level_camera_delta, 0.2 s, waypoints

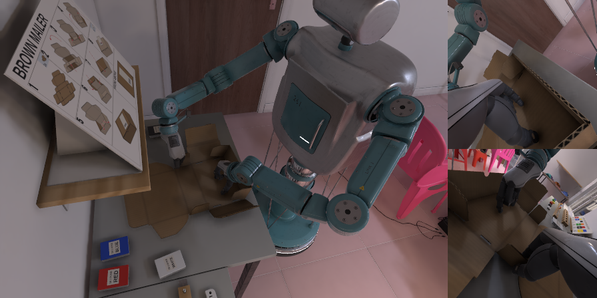R -106 792 642, -4 100 9, 37 10 -92, 0, tips 15 37 125, 17 51 125, 6 44 73. L 56 805 568, -24 97 -9, 37 0 -93, 38, tips 13 -10 124, 14 -81 125, 6 -43 73. Base. Camera 822, 6 73 68, 100 -9 0

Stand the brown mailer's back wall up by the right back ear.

R499500500500500500500t501513496i501493497m500500498 L502513497501500499504t503501500i501495500m500500499 B500500500
